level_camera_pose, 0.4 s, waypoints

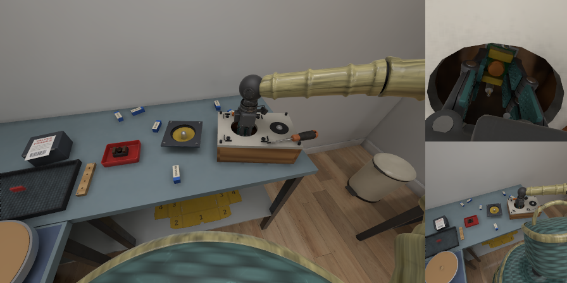R 134 516 530, 0 100 0, 3 0 100, 31. Base. Head 3 46. Camera 568, 0 72 70, 100 0 0
R533629382500600500503500600031 B500500500 E500500

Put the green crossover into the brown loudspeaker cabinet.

R533630382500600500503500600042
